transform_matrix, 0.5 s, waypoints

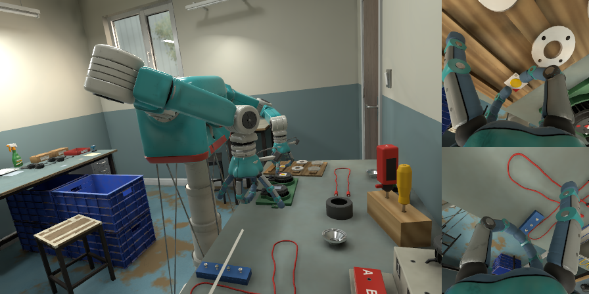R 310 -404 151, -1 -1 -100, -27 -96 1, 0, tips 0 -6 111, 86 0 116, 0 5 110, -86 0 116. L 340 242 26, 1 5 -100, 98 -20 0, 23, tips 0 18 111, 90 0 113, 0 -18 112, -88 0 115. Base. Camera 462 -1033 453, -31 93 -23, 95 28 -13
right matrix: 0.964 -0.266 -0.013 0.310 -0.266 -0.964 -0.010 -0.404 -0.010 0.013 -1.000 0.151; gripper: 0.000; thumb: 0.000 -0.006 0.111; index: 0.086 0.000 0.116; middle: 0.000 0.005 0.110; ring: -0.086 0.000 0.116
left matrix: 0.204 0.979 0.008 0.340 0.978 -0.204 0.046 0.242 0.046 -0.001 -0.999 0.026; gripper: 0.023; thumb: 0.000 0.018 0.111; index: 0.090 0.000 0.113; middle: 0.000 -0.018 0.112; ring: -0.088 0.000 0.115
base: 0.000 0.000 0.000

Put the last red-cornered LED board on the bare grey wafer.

right matrix: 0.964 -0.267 -0.006 0.310 -0.267 -0.964 -0.015 -0.404 -0.001 0.016 -1.000 0.151; gripper: 0.001; thumb: 0.000 -0.004 0.110; index: 0.086 0.000 0.117; middle: 0.000 0.002 0.109
left matrix: 0.623 0.782 -0.022 0.339 0.782 -0.623 0.014 0.144 -0.003 -0.026 -1.000 0.080; gripper: 0.008; thumb: 0.000 0.016 0.110; index: 0.087 0.000 0.116; middle: 0.000 -0.014 0.109; ring: -0.086 0.000 0.116
